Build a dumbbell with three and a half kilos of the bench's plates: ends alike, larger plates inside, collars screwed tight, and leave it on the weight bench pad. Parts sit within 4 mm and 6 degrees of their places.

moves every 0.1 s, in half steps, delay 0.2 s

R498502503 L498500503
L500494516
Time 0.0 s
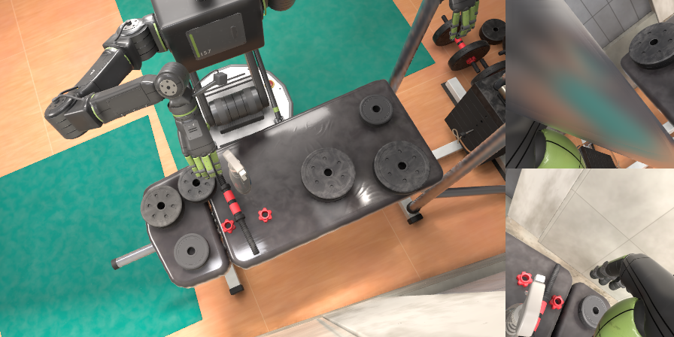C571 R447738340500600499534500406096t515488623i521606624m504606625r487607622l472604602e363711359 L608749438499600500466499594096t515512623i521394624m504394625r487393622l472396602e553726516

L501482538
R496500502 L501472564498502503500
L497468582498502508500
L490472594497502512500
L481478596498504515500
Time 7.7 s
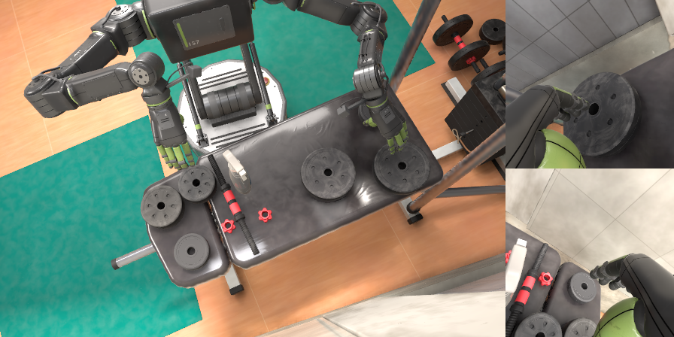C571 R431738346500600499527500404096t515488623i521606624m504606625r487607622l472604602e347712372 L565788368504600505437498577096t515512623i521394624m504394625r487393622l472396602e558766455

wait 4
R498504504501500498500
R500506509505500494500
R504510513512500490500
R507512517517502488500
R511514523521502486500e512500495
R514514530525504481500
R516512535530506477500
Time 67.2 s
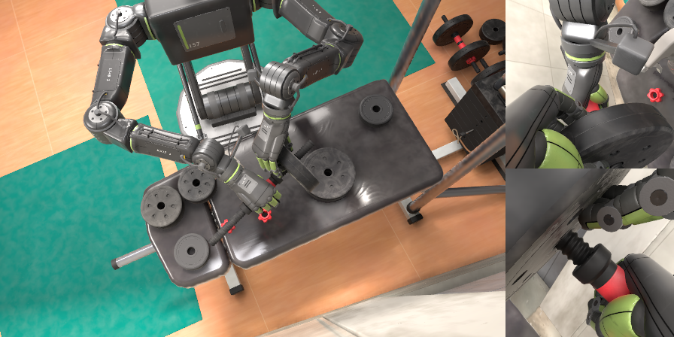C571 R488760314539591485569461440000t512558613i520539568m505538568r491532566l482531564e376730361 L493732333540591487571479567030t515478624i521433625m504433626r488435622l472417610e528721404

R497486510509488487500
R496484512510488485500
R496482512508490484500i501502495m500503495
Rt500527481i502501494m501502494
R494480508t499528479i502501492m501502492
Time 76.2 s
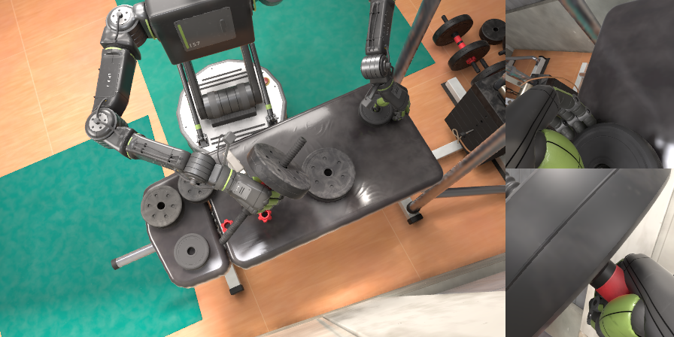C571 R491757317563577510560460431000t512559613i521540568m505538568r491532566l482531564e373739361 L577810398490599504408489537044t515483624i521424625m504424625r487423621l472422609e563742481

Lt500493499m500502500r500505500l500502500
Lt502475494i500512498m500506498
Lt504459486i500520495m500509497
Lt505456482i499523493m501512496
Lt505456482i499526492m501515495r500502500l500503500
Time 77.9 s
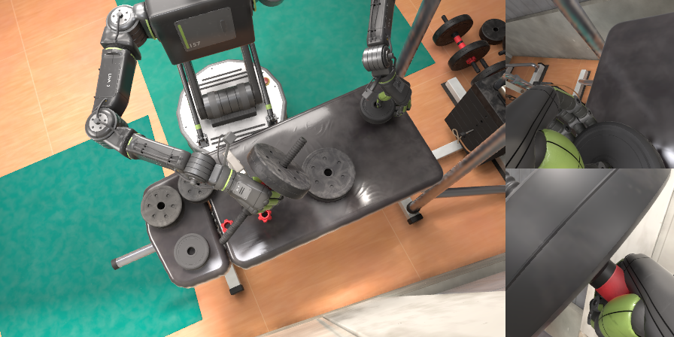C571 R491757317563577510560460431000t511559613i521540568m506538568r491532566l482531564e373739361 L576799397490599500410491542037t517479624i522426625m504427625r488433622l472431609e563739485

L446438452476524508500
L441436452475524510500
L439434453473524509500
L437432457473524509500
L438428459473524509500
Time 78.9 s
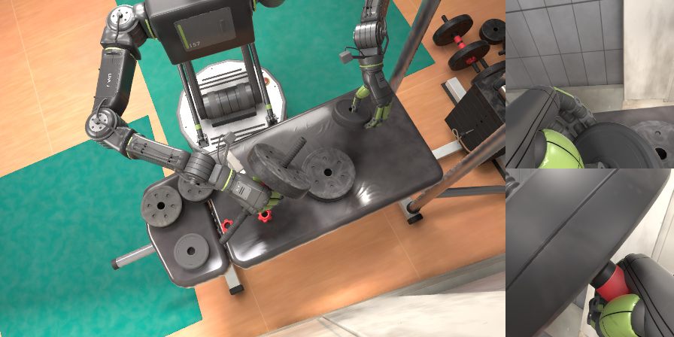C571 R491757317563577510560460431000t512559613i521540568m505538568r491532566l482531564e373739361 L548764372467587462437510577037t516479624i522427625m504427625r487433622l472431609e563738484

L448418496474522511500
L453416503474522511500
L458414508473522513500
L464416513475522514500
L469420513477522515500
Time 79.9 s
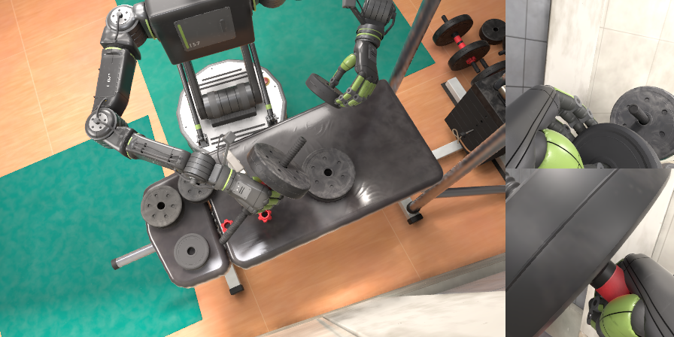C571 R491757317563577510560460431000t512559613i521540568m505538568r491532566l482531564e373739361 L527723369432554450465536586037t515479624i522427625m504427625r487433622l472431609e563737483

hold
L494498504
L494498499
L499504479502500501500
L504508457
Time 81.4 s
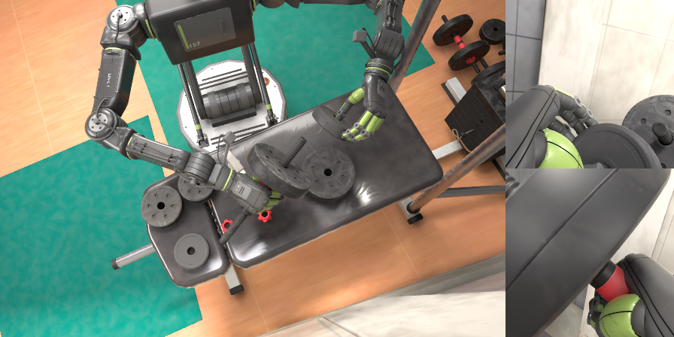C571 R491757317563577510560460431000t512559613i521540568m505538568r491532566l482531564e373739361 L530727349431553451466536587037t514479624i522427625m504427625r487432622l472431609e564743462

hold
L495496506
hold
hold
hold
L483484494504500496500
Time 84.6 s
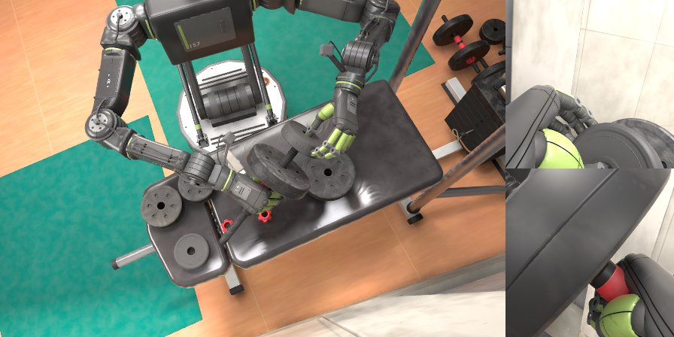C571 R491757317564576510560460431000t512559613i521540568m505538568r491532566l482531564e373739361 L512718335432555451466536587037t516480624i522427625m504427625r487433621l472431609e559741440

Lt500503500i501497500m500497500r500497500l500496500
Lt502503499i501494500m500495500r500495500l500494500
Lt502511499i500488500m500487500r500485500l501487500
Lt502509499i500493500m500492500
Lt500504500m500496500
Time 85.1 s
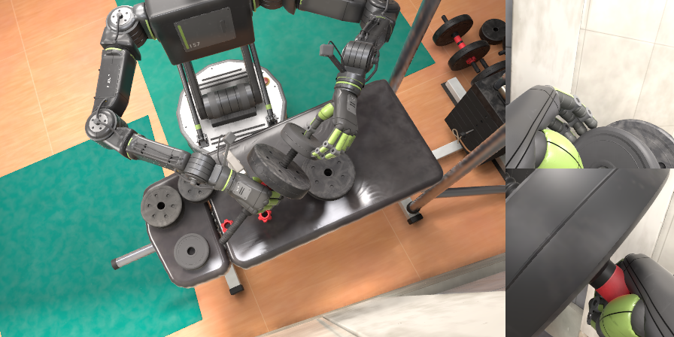C571 R491758317563577510560460431000t512559613i521540568m505538568r491532566l482531564e373739361 L512718335432555451466536587046t514485624i522424625m504424625r487430621l472427609e559741440

Ll500496500
Lt499497501
L497500505i499500500
L504494511
L509486518
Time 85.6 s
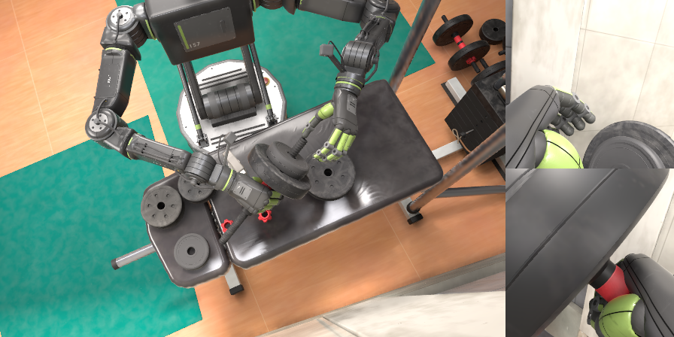C571 R491758317563577510560460431000t511559613i521540568m506538568r491532566l482531564e373739361 L512718335432555451466536587059t515491624i522417625m504417625r487417621l473415609e559741440

L511484522
L510486521
L504490513
hold
hold
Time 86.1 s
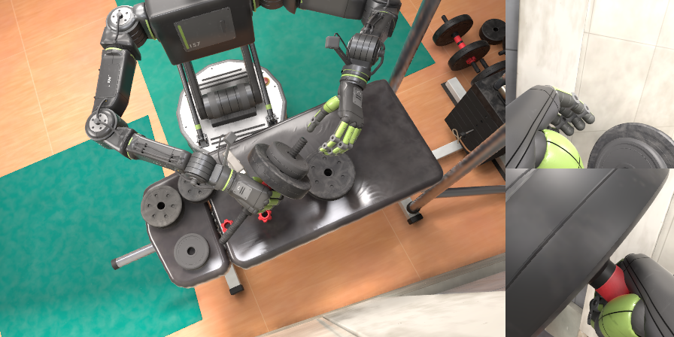C571 R491758317563577510560460431000t511559613i521540568m506538568r491532566l482531564e373739361 L515715338432555451466536587058t515490625i521417625m504417625r487417621l472415609e560740443

L494500504
hold
Lt500502500i501497501m500499500r500501500
Lt500509500i501489501m501493500r500515495l501507501
Lt500517500i502486501m501485501r501537477l504528495
Lt500519498i502482498m502481500r502539459l507546472
Lt500514498m502484500r504524452l505536455
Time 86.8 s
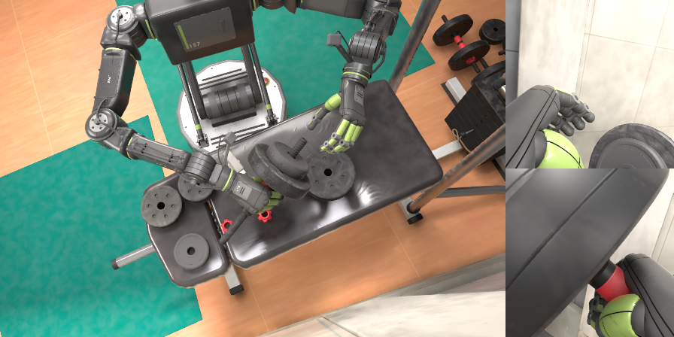C571 R491758317563577510560460431000t512559613i521540568m505538568r491532566l482531564e373739361 L515715338432555451466536587064t515492625i521412626m504415626r487421620l473416609e560740443

Lm501491499r503508469l504515459
Lr500501487l501501480
Lr500500497l500499493
R492482503 L496500504t500490502i500505501m500506500r499500498l500499497
R486464497 L502502510503502499500t500484502i500512501m500512500
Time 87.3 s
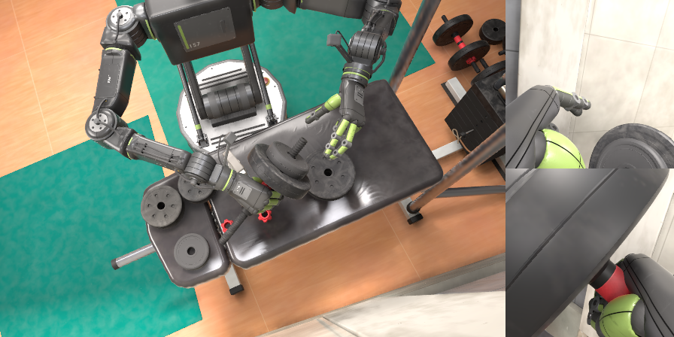C571 R491758317563577510560460431000t512559613i521540568m505538568r491532566l482531564e373739361 L515715338432555451466536587096t515512623i523395624m506394626r491460568l479462563e560740443

R477444488 L505510512505502498500t500485501i500513501m500512500
R471424483504500497500 L496542498513504497500t500490500i501511500m500511500
R465412480505500498500 L484578483520508497500t500502500i500499500m500501500
R467418481 L476596477524510497500t501489500i500506500m500508500r500499499l500500499e490522475
R473434486505500498500 L474600480524510497500t500497500i500503500m500505500r500499500l501500500e489524474
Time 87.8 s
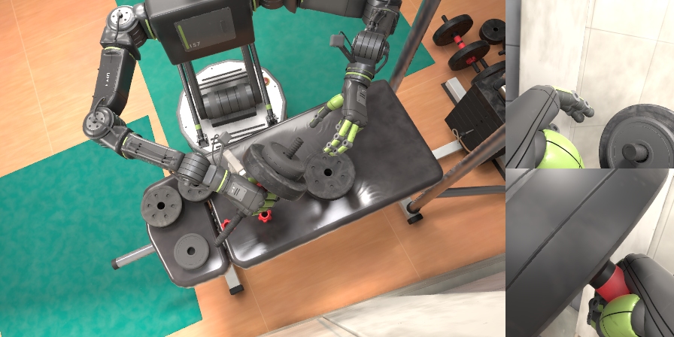C571 R488750314563577510560460431000t512559613i521540568m505538568r491532566l482531564e372737361 L517719339432558455468532589072t515495625i523409626m506407625r490460566l479461560e560740444

R484462496 L472598484521510497500t500499500i500503500e489524474
L471598487520512497500t500501500i500500499m500502500r500500501e487528473
L469598491520512497500t501482498i499509500m500510499r500500499l500500498
L466598492520512497500t500500499i500502500m500501500r500501500l500501500
R493486505505500498500 L463596497520514497500t500490499i500507500m500505499r500500499l500500499
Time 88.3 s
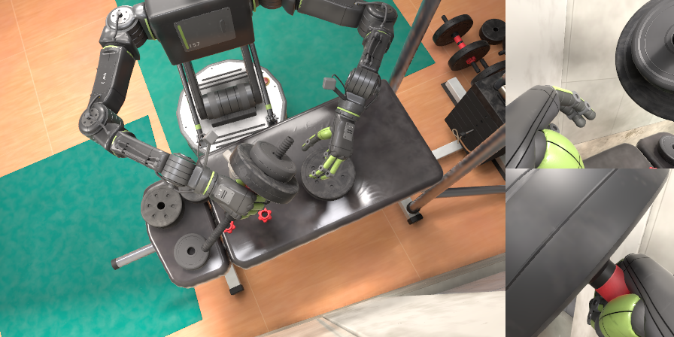C571 R483739311563577511560460431000t511559613i521540568m505538568r491532566l482531564e372733361 L510746334430567476478513597065t515493625i524412626m506413626r490459566l479461560e558746438

L462596499518516496500t499509500i501497500m500496500r500500501l500500501
L460596500516516495500m500497500
R494486504 L456594502516516495500t500508500
L453592503514518494500e471530465
L451592504513522493500e466528460
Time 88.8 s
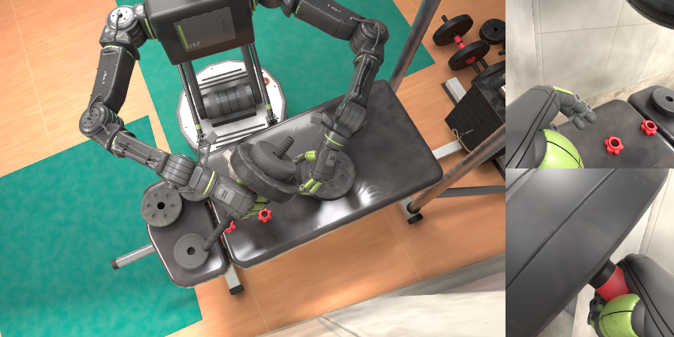C571 R483739311563577511560461431000t511559613i521540568m506538568r491532566l482531564e372733361 L501774333430572498492495600057t515488624i524416626m506416625r490460566l479461560e553755430

L447586502509526491500
L447578498505528489500
L452554489498530486500
L460528482491530482500
L472502472485528481500
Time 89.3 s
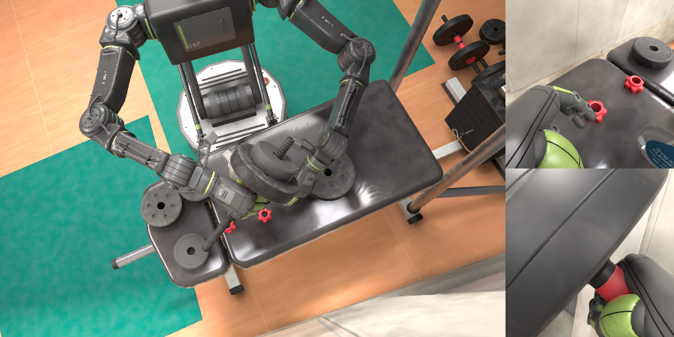C571 R484739311563577511560461431000t511559613i521540568m505538568r491532566l482531564e372733361 L489798334437575521514485598062t515492624i524415626m506415625r490460566l479461560e543762421

L482486464480524481500
L493476461479520480500
L498472459478518478500
L501476462479516480500
L504482471481512484500
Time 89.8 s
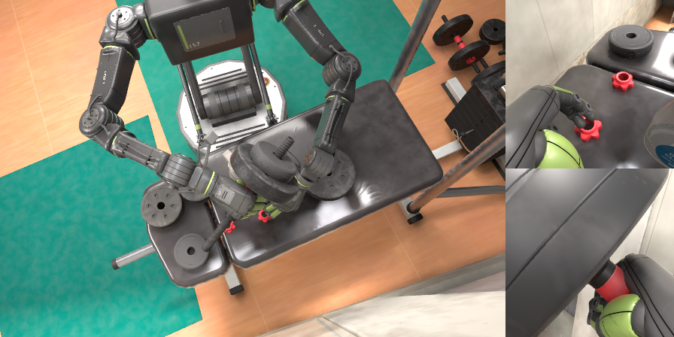C571 R483739311563577511560461431000t512559613i521540568m505538568r491532566l482531564e372733361 L483800325457587523536493593062t515492624i524415626m506415625r490460566l479461560e533760409

L503488486489506490500
hold
hold
hold
hold
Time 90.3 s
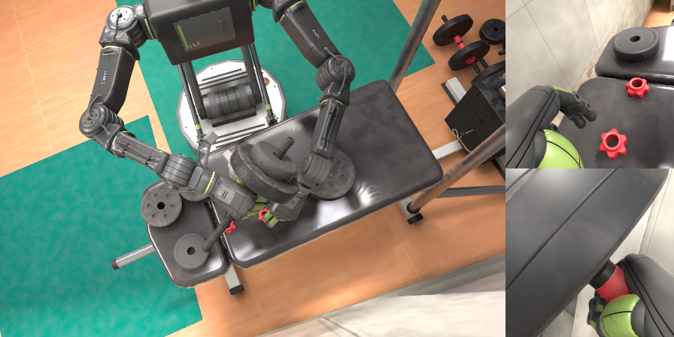C571 R484739311563577512560461431000t512559613i521540568m505538568r491532566l482531564e372733361 L485796317469594515545500589062t515492624i524415626m506415625r490460566l479461560e528756404

hold
R492482503
R492480503 L498500504
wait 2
L496500504
L488514501
L479532496
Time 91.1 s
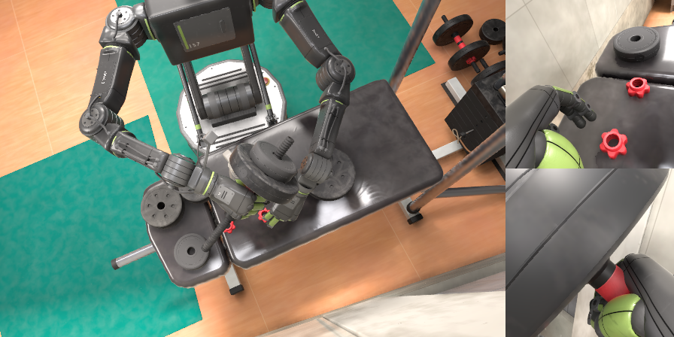C571 R483739310563577512560461431000t511559613i521540568m506538568r491532566l482531564e372733361 L485796317469594515544500590062t515492624i524415626m506415625r490460566l479461560e528756404

R493486505 L477540493
L479540494
L479538496
L479538501498500499500
L482540504
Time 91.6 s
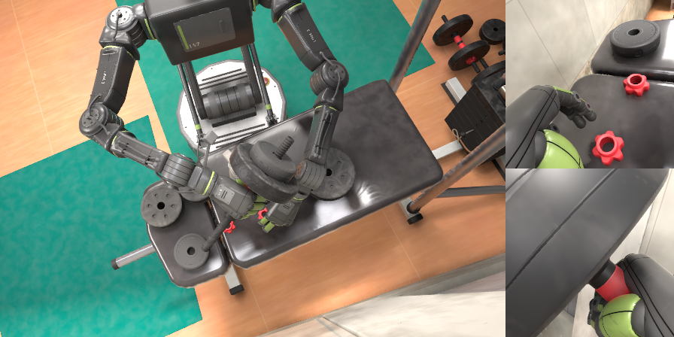C571 R483739311563577512560461431000t511559613i521540568m505538568r491532566l482531564e372733361 L481804315469594516545500590062t515492624i524415626m506415625r490460566l479461560e523759402

L485536508
L491522509
Le491498495
hold
hold
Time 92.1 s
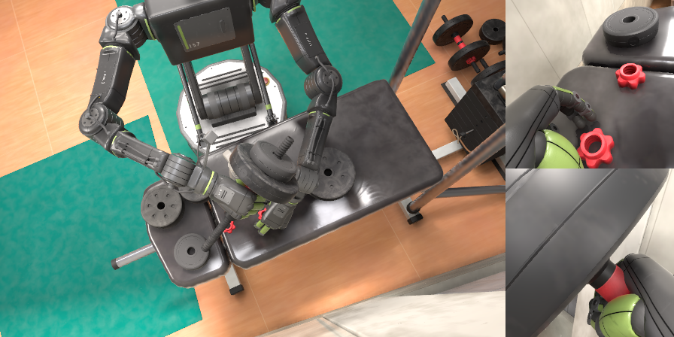C571 R483739311563577511560461431000t511559613i521540568m505538568r491532566l482531564e372733361 L478813314469594515544501590062t515492624i524415626m506415625r490460566l479461560e520764402

Lt500494500i500504500m500504501
Lm500505501
Lt500494500i500504500
Lt500496500i500505500m500505500
Lt500496500i500505500m500505500
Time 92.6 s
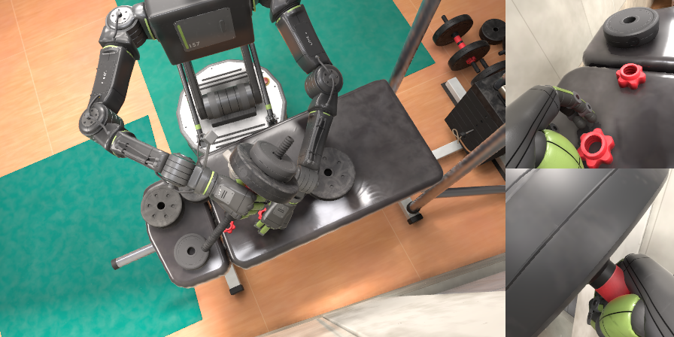C571 R483739311563577511560461431000t512559613i521540568m505538568r491532566l482531564e372733361 L478813314469594514544501590056t515488624i524418626m506416625r490460566l479461560e520763402

Li500505500m500505500
Lt500497500i500506500m500499500
Lt500497500i500506500m500499500
Lt500496500i500506500
Lt500496500i500506500
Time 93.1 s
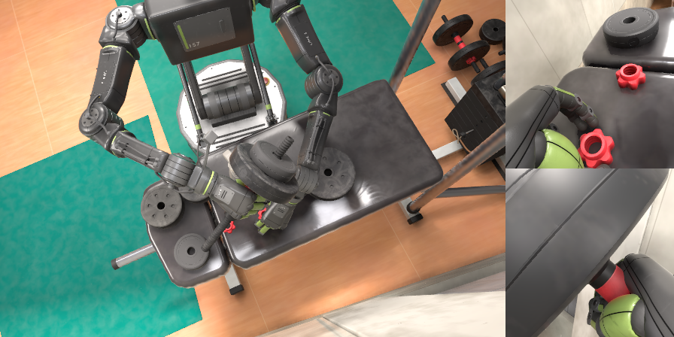C571 R483739311563577511560461431000t512559613i521540568m505538568r491532566l482531564e372733361 L477813314469594514544501590045t515482624i524425626m507419625r490460566l479461560e520763402

Lt500493499i499505499m499503500
Lt502476494i498513496m499512498r500500497l500500498
Lt504461485i497520493m499520495l501500497
Lt505458482i497524492m499520495r500500497
Lt506458481i497530490r500500497l501499497
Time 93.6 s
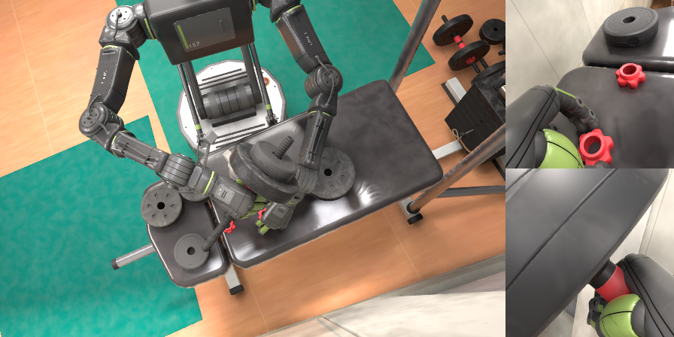C571 R483739311563577511560461431000t511559613i521540568m505538568r491532566l482531564e372733361 L477814314469594514545501590035t515477624i524428626m506425624r490460565l478461559e520763402

Lr500500497
Li496530490m500515496r500500497l500500498
Lt506461481i494521493m500520494r500500497l500500498
Ll500500498
R494486504504500500500 L497498505m500521493r500499497l500499498
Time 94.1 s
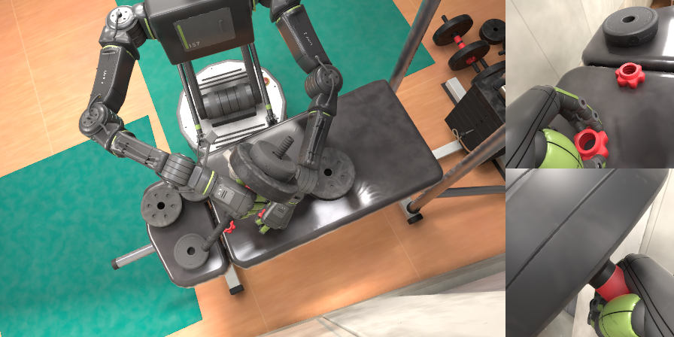C571 R483738311563577511560461431000t511559613i521540568m506538568r491532566l482531564e372733361 L477814314469594515545501590025t514471623i527435625m506426624r490460560l479460555e520763402

R494488504505496503500 L499480506i495523492l500499498
R491490504504492506500 L499456506500498500500
R490490506504492509500 L502444510498494508500t506468487i495520493m501518494r500499499l500499498
R490490506505492507500 L504448513498490517500t505473490i495516494m501515495
L515452523496486525500r500499499
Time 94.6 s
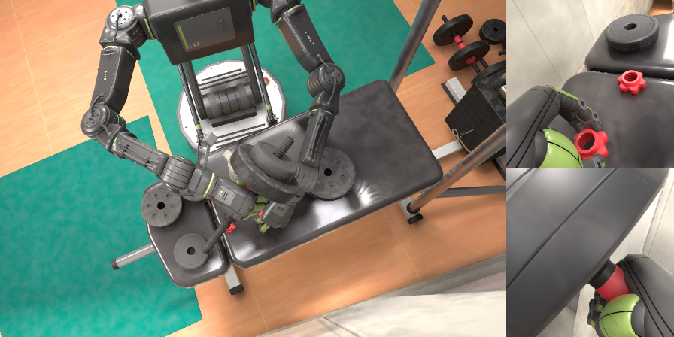C571 R483739310560579514565463433000t511559613i521540568m505538568r491532566l482531564e374733361 L478808315468594514544501590025t514471623i527435626m505426625r490459557l478459552e522761402

L525450535494482530500r499499499
L533448546492478529500t506470488i496517494m501516495r499498499e567518563
L535442554492478529500t506466485i495519493m501518493e568512573
L536434561491478531500t506467486m501517494e564510577
R493486505 L539430565492478529500t506466486m500518494
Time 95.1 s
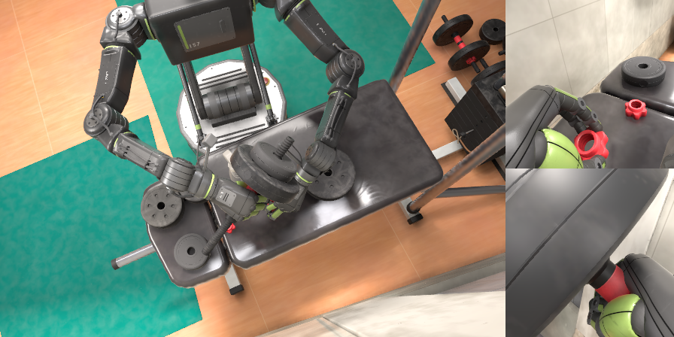C571 R483740311557581517568466435000t512559613i521540568m505538568r491532566l482531564e375732361 L484793322445584502526515595026t514471623i526435625m505427625r490457556l478458550e537764414

L538426566493478528500t507463483i495522492m500520493
L533422568491478527500t508461481i495523491m500521492
L529418566492478525500
L527416565493480523500
L524414564491482522500
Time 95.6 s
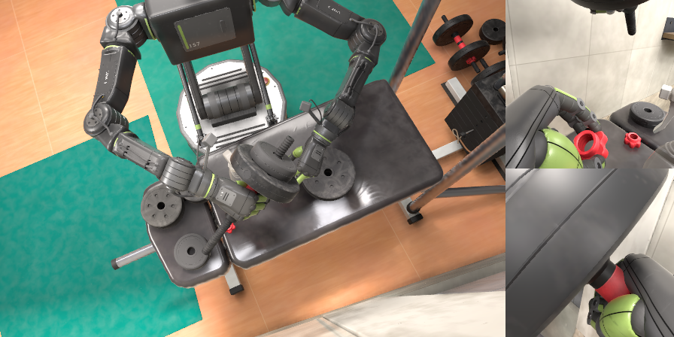C571 R483740311557581517568466435000t512559613i521540568m505538568r491532566l482531564e375732361 L494772338427566481499527596025t514471623i524434626m504427625r490457555l478458550e554763438

L520412562492482521500e525464571
L516412557494480521500e519458564
L512408556495480520500t506464484i497522492m502519493
L509406554493482519500t504471489i497518494m502515494
L506406550494480517500t504473490i497517494m502514495
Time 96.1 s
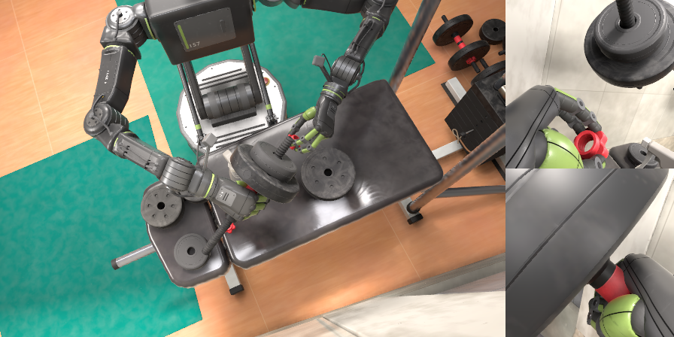C571 R483740311557581517568466435000t512559613i521540568m505538568r491532566l482531564e375732361 L501748353421548462475531592025t514471623i524434626m503427625r490457555l478458550e563752459

L504404545495480518500
L503400538495480518500
L503400529496478516500
L500404518497478514500
L498426495501480512500t505470488i496517494m501515494
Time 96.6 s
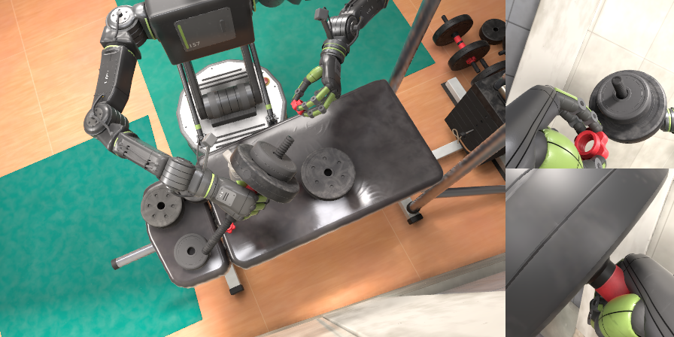C571 R483740311557581517567466435000t511559613i521540568m506538568r491532566l482530564e375733361 L505720364424534444453531582026t514472623i526435625m505427625r490457555l478458550e564743471

L498452477503484508500t505466486i495519493m501517493e499500441
L498478481t505467486
Lt505472490i496516495m501514495
L496500504500498500500m501515495
hold
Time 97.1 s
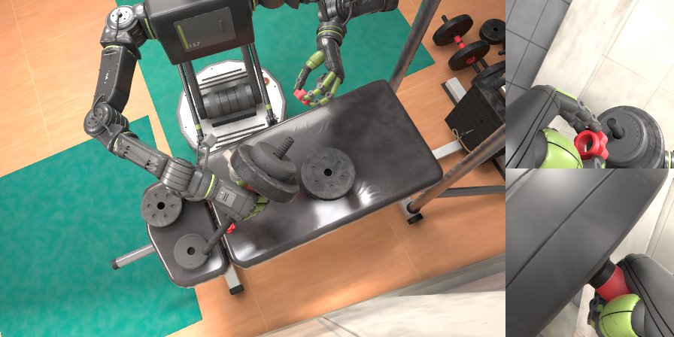C571 R483740311557581517567466435000t511559613i521540568m505538568r491532566l482531564e375732361 L507706361430528434439526575026t513471623i525435625m505427625r490457555l478458550e564742460

hold
hold
hold
L495502502
L493502501
hold
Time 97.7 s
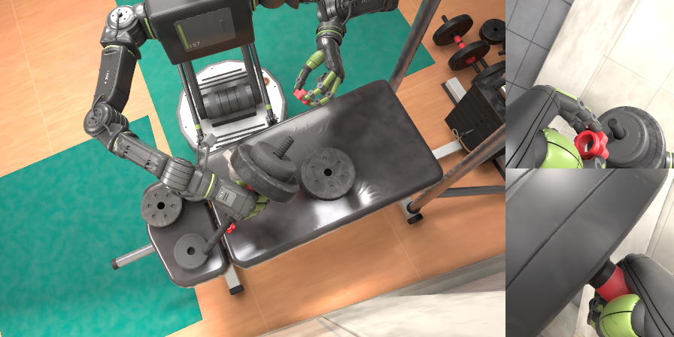C571 R483740311557581517567466435000t512559613i521540568m505538568r491532566l482531564e375732361 L507706361431528434439526575026t513472624i525434626m505427625r490457555l478458550e564742460

hold
hold
L499502479
L505504451501500498500
L508506430502500496500
L509506424502500496500
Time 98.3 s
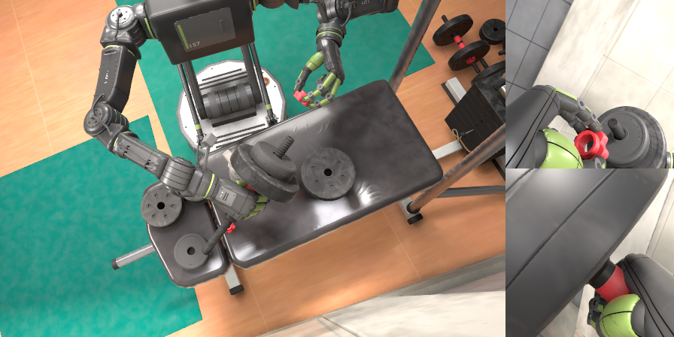C571 R483740311557581517568466435000t512559613i521540568m505538568r491532566l482531564e375732361 L507706359431528434439526575026t513472624i525434626m505427625r490457555l478458550e563742458

L507504434502498496500t505471489i496518494m501516494
L506504449502498496500t506467486i496520493m501518493
L502500474
Lt505473490i497517494m502515494
hold
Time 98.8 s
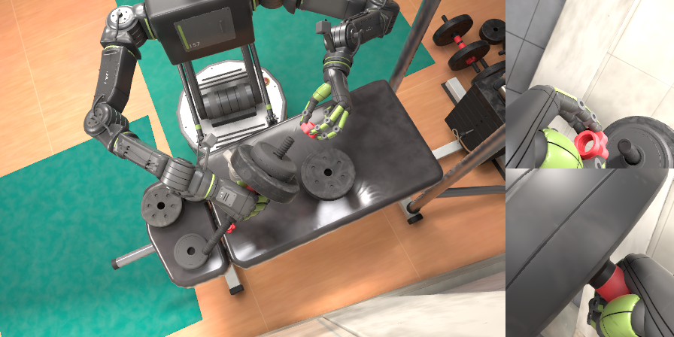C571 R483740311557581517568466435000t512559613i521540568m505538568r491532566l482531564e375732361 L510708340432532434440526575026t513472624i525435626m504427625r490457555l478458550e560744442

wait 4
L496498504
hold
hold
hold
L486490502508500493500
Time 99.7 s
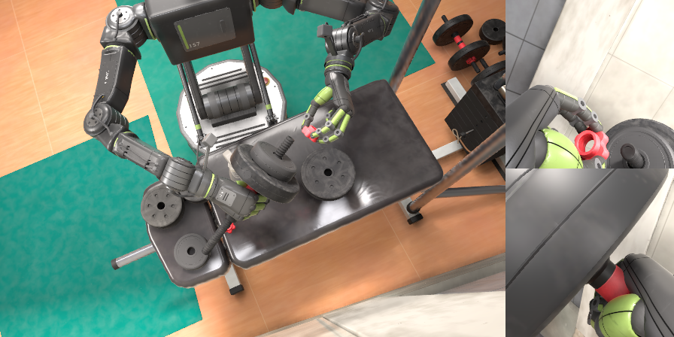C571 R483740311557581517568466435000t511559613i521540568m505538568r491532566l482531564e375732361 L511708339432532434439526575026t513472624i526435625m506427625r490457555l478458550e559744442

L477478502516500486500
L470470501522500480500t506473490
L469470500525500477500
L468470502525500477500
L467474499522500478500
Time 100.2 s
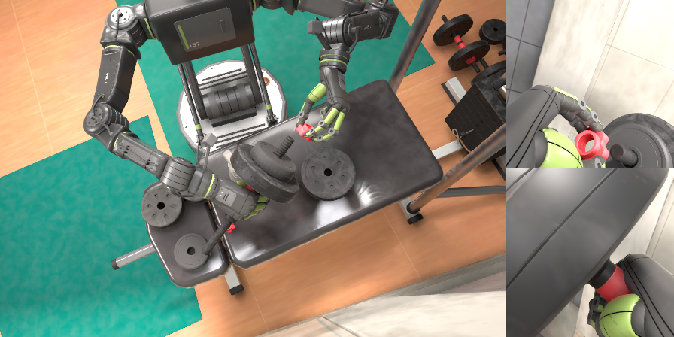C571 R483740311557581517568466435000t511559613i521540568m505538568r491532566l482531564e375732361 L507704339436547439442523578026t514472624i526435625m506427625r490457555l478458550e557738436

L465490489514500485500
L467508481506500492500
R494486504 L475516483
L481512488
L488512496t507470489i495518494m500516494
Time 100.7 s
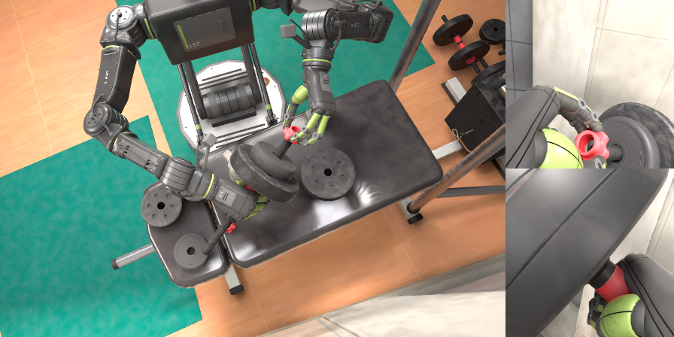C571 R483740311557581517567466435000t512559613i521540568m505538568r491532566l482531564e375732361 L500702335444564448445519582026t514472624i526435625m506427625r490457555l478458550e550727424

L492516503t507466486i495520492m500518493
L494520504t508463483i494522491m500520492e509516509
L496520503499500502500t507461481i494524490m500521491e510514512
L495516502492500512500
L494512504484500519500t506465485i496522492m501519493
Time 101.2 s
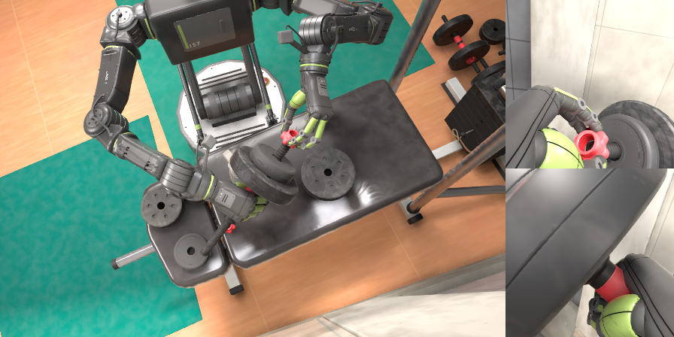C571 R482740310557580517567466434000t512559613i521540568m505538568r491532566l481530564e375733361 L499705335444564447445519581026t515472624i525435625m505427624r490457555l478458550e550728424

L494508504478500520500t507461482i496524490m501521491
L494508504478502522500
L494506504478502522500
L494506504479502519500i496523491
L492506503479508503500
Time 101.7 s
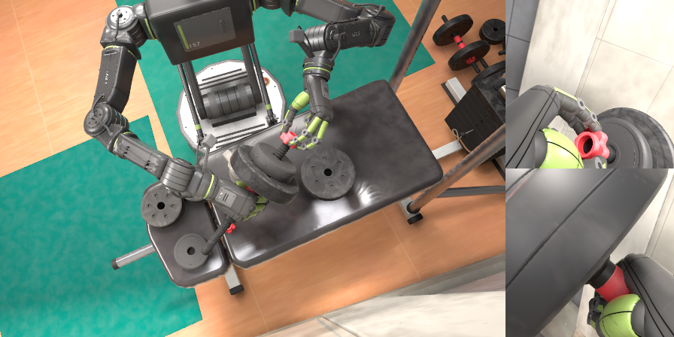C571 R482740311557580517567466434000t511559613i521540568m505538568r491532566l481530564e375733361 L499705334435543438441523578025t514472624i524435625m504428624r490457555l478458550e553736429

L492504503478516486500
L492504503477520479500
L492504503478520478500
L491504504479520476500
L491504504479520476500
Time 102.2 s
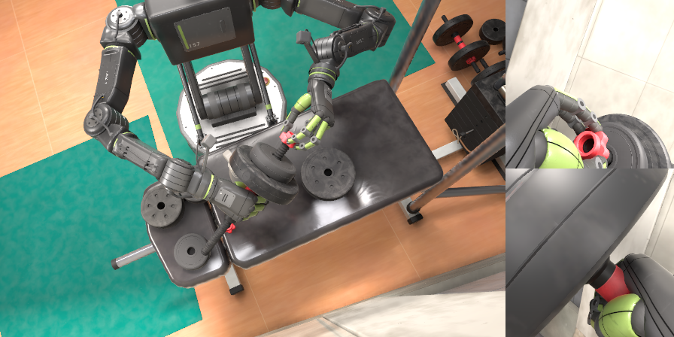C571 R482740310557580517567466434000t511559613i521540568m505538568r491532566l482530564e375733361 L499705334429535438452542577025t515472624i525435625m504428624r490457555l478458550e556743433

L491504504478520478500
L489504504478520478500
L489504504478520478500
L491504504480518478500t505460481m502520492
L491504504487512487500
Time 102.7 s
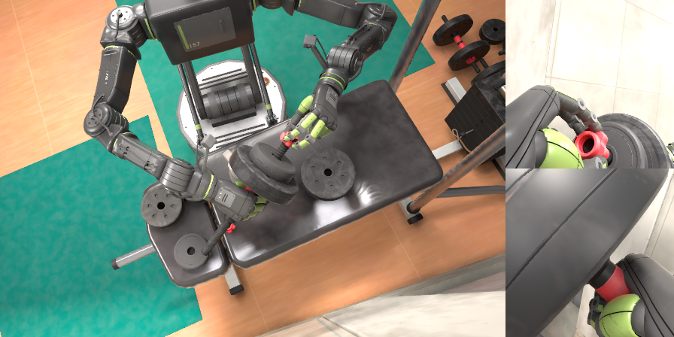C571 R482740310558580517567466434000t511559613i521540568m505538568r491532566l481530564e375733361 L499706335427538444478565573025t515472624i525435625m504428624r490457555l478458550e557743436

L491502504
hold
hold
L495498506500500500500
L497496510
